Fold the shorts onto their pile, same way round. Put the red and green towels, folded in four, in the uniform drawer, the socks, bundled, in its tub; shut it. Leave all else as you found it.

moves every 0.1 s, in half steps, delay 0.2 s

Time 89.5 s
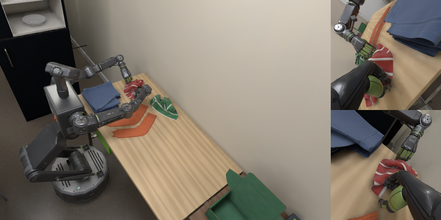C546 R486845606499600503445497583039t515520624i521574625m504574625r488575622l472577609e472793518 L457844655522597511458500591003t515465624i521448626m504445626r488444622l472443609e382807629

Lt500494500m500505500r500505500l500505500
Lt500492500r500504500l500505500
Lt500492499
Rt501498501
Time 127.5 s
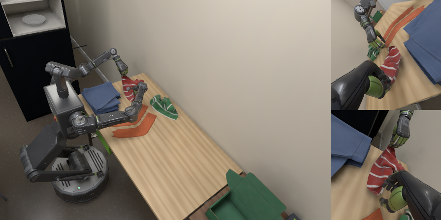C546 R482832599500600501470499595031t514524624i523570626m504569625r487568621l471570610e481784502 L449825652515598509432504573000t516463623i521453624m504456624r488453622l473451610e370808634

R496514500500502500500e500502504
hold
hold
R499498497
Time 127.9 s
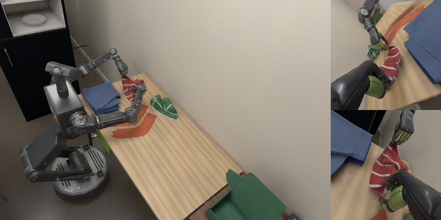C546 R481837600500600500472500596030t515524624i522570626m504569625r487570621l473572610e481785502 L449825652515598509432504573000t516463623i521453624m504456624r488453622l473451610e370808634

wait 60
R499504497
R497512496
R497522496500502500500
R500526496
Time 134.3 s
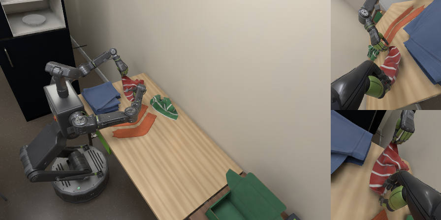C546 R481838600500600500472500596030t515525624i521569626m504569625r487570621l473572610e481786502 L449825652515598509432504573000t516463623i521453624m504456624r488453622l473451610e370808634

R500522496
R500516496
R499508497
hold
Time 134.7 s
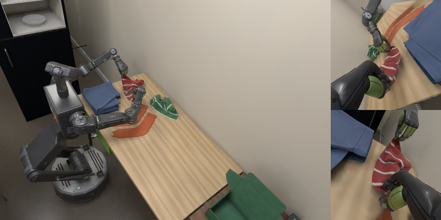C546 R481843600500600500473500596030t515525624i521569626m504569625r487570621l473572610e481788502 L449825652515598509432504573000t516463623i521453624m504456624r488453622l473451610e370808634

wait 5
R499498497
R499500497
R499502497
R499504497
